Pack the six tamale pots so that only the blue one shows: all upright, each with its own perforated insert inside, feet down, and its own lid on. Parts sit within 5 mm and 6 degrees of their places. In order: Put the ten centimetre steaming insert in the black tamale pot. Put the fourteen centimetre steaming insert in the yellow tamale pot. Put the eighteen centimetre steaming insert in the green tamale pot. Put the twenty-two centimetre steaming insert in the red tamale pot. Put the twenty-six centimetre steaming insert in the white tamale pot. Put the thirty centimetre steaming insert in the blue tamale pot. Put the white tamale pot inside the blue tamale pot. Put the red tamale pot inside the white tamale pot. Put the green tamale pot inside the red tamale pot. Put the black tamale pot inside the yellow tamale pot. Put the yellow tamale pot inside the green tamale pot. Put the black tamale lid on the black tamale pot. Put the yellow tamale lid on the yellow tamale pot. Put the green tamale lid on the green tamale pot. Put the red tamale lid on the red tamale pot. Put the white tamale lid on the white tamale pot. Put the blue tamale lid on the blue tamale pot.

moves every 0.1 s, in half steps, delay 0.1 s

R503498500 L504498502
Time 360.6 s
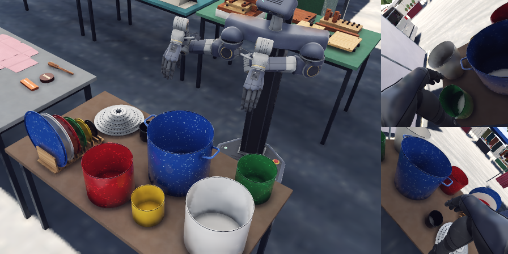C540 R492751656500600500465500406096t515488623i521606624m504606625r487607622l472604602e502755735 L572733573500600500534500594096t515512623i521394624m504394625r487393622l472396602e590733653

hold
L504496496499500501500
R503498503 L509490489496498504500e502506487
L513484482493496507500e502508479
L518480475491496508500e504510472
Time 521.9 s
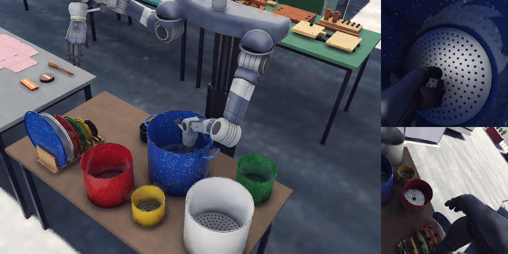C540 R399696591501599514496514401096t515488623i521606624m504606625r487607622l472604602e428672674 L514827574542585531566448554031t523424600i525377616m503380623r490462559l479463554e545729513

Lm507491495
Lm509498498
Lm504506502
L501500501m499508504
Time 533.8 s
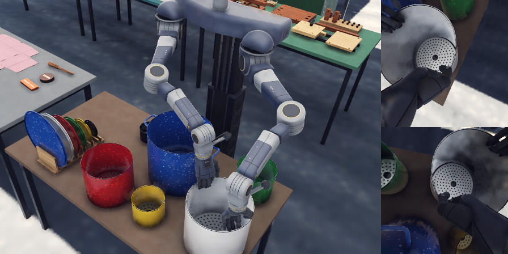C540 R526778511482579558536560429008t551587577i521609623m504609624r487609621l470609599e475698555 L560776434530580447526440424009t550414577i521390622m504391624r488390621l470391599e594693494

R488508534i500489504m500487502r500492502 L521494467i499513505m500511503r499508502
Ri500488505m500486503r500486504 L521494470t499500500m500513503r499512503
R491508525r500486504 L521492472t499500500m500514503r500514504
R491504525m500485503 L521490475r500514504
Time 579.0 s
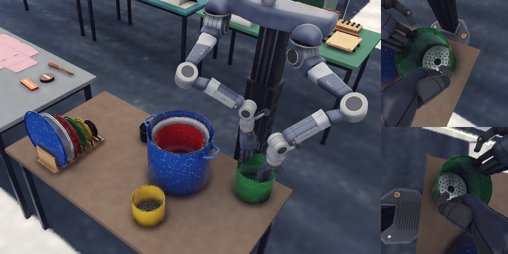C540 R579797570484584551537553424006t551586577i521609623m504607623r488608621l460612596e506713587 L604797510526584453529446421012t550414577i521387621m504387624r487388619l470391599e659698520

R492500527 L512490478t499500499l497502502e497486494
R492494527 L512484478l497503502
R493486525e500490494 L511478476r502514504l497503502
R495480527e499486493 L511472476492498497500l496500500
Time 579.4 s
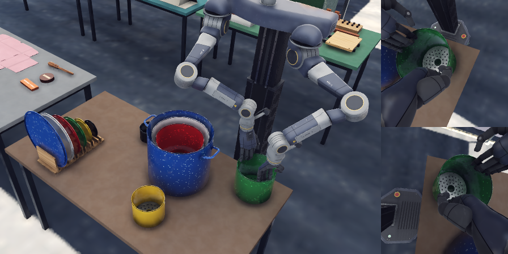C540 R578795570484584552537554424008t551586577i521610623m504609623r488609621l460612596e505713587 L604795510526584453529446421010t549414576i520388622m503388624r486390620l467393600e659697520

R495480530 L514470476t499500499r503514503l495497498
R495480527 L514472476m499512502r503514503l495497497
R493486525 L511478476r503514503l497497497
Lt502500502l501497498
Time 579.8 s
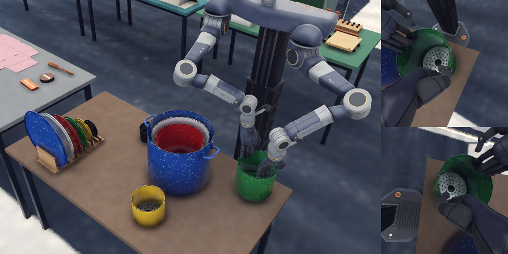C540 R578790570484584551537553424008t551586577i521610622m504609623r488609621l460612596e504710586 L604790510526584453529447420009t548413575i520389622m503389624r488390621l463391599e660694520

Ll504495496
Ll506496497
Lr502514503l505501501
R495494527510500505500 L514488476r501514503l502503502
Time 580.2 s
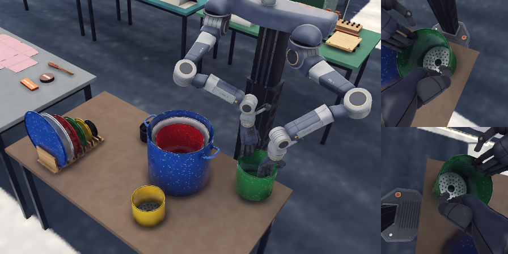C540 R578790570484584552537554424008t551586577i521610622m504609623r488609621l460612596e504709586 L604789510526584453529447421009t550413577i520389622m503389624r488390621l469387596e661693520

R495472527511500506500 L514468476493498496500l501503503
R493446525 L512444475
R493426525e489464491 L512422475492498497500r501514503l500501501
R492410527e488454490 L511406476
